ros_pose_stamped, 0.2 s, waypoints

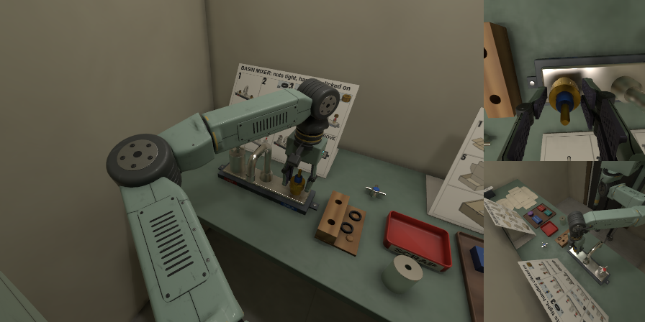R 700 145 72, 0 0 -100, 6 100 0, 49. Base. Head 31 40. Camera 229 44 522, 66 40 -64, 52 -86 0
pose: {position: {x: 0.6997, y: 0.1449, z: 0.0722}, orientation: {x: 0.028, y: 1.000, z: 0.002, w: 0.001}}
gripper: {position: 0.0493}
base: {forward: 0.0000, left: 0.0000, turn_left: 0.000}
head: {pan: 0.544, tilt: 0.691}

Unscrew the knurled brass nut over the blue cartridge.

pose: {position: {x: 0.7001, y: 0.1448, z: 0.0734}, orientation: {x: 0.023, y: 1.000, z: 0.003, w: 0.000}}
gripper: {position: 0.0251}
base: {forward: -0.0001, left: -0.0004, turn_left: 0.000}
